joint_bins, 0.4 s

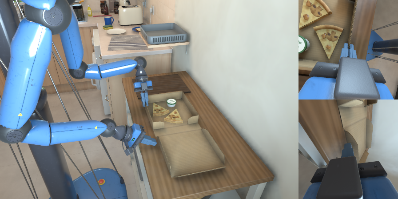R joints -18 -36 108 -42 -22 -40, 371 -180 24, 84 1 -54, 54 0 84, 0. L joints 0 -6 103 33 -95 -86, 397 94 40, 0 -54 -84, -100 -1 0, 6. Torso joints 789. Base. Camera 197 -880 717, 19 82 -54, 97 -23 -1

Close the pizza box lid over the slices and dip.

133 128 127 134 132 120 1 128 128 128 128 128 128 0 128 128 128 128
